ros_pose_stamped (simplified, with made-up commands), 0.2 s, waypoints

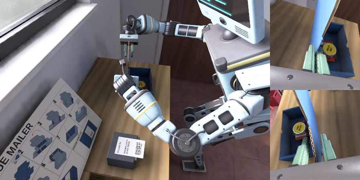R 614 -126 163, -9 78 -62, 99 11 -1, 25. L 590 82 154, 5 -84 -54, -100 -5 -1, 4. Base. Camera 503 746 719, 5 -72 -70, -99 -11 4
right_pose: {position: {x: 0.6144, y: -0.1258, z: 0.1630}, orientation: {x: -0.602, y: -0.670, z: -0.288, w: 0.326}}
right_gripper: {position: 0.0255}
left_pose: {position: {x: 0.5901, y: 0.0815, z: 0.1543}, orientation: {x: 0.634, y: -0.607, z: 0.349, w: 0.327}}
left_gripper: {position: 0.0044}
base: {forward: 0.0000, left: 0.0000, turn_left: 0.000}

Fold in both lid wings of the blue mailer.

right_pose: {position: {x: 0.6189, y: -0.1688, z: 0.1647}, orientation: {x: -0.600, y: -0.662, z: -0.300, w: 0.334}}
left_pose: {position: {x: 0.5901, y: 0.0815, z: 0.1548}, orientation: {x: 0.634, y: -0.607, z: 0.350, w: 0.328}}
left_gripper: {position: 0.0000}
